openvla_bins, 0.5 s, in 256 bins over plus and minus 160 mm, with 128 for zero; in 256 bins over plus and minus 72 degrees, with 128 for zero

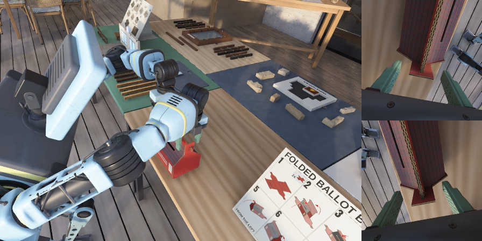R 27 83 865, -8 77 64, 85 -28 45, 73. L -72 -25 978, -9 76 65, -84 29 -46, 73. Base. Camera 1587, 8 -76 -64

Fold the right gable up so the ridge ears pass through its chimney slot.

142 143 69 128 128 128 185 86 82 133 128 128 128 185 128 128 128
